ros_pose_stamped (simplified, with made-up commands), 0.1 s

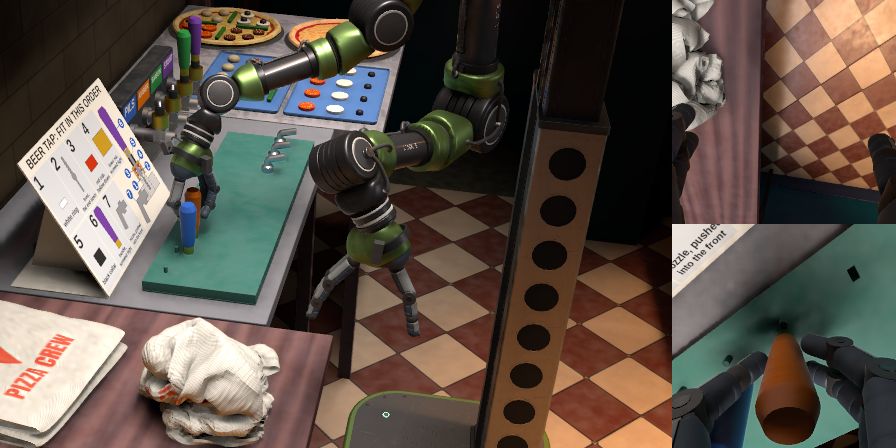R 558 86 53, 0 0 -100, -50 -87 0, 24, tips 0 -20 146, 12 21 147, -12 21 147. L 183 517 166, 10 17 -98, -100 -1 -10, 126, tips 0 75 145, 12 -74 147, -12 -74 147. Base. Camera 107 1697 994, 9 -86 -50, -99 -14 6
right_pose: {position: {x: 0.5581, y: 0.0864, z: 0.0532}, orientation: {x: 0.966, y: -0.257, z: 0.001, w: 0.000}}
right_gripper: {position: 0.0242}
right_thumb: {thumb_x: 0.0000, thumb_y: -0.0203, thumb_z: 0.1457}
right_index: {index_x: 0.0115, index_y: 0.0212, index_z: 0.1468}
right_middle: {middle_x: -0.0115, middle_y: 0.0208, middle_z: 0.1467}
left_pose: {position: {x: 0.1834, y: 0.5169, z: 0.1664}, orientation: {x: -0.709, y: 0.698, z: 0.025, w: 0.094}}
left_gripper: {position: 0.1261}
left_thumb: {thumb_x: 0.0000, thumb_y: 0.0752, thumb_z: 0.1454}
left_index: {index_x: 0.0115, index_y: -0.0741, index_z: 0.1465}
left_middle: {middle_x: -0.0115, middle_y: -0.0741, middle_z: 0.1465}
base: {forward: 0.0000, left: 0.0000, turn_left: 0.000}

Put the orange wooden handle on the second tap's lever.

right_pose: {position: {x: 0.5581, y: 0.0864, z: 0.0531}, orientation: {x: 0.966, y: -0.257, z: 0.001, w: 0.000}}
right_gripper: {position: 0.0047}
right_thumb: {thumb_x: 0.0000, thumb_y: -0.0143, thumb_z: 0.1457}
right_index: {index_x: 0.0115, index_y: 0.0167, index_z: 0.1468}
right_middle: {middle_x: -0.0115, middle_y: 0.0158, middle_z: 0.1467}
left_pose: {position: {x: 0.1834, y: 0.5168, z: 0.1664}, orientation: {x: -0.709, y: 0.698, z: 0.026, w: 0.094}}
base: {forward: -0.0001, left: 0.0000, turn_left: 0.000}
